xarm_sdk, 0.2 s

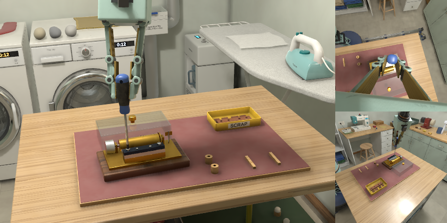R 663 -479 240, 13 33 -94, 95 -31 2, 30. Camera 755 580 652, -17 -90 -41, -98 20 -3
arm.set_servo_cartesian([663.3, -479.1, 240.1, 178.9, -20.5, 72.2])
arm.set_gripper_position(147)

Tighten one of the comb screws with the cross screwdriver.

arm.set_servo_cartesian([661.2, -478.2, 237.1, 178.7, -20.1, 57.8])
arm.set_gripper_position(0)
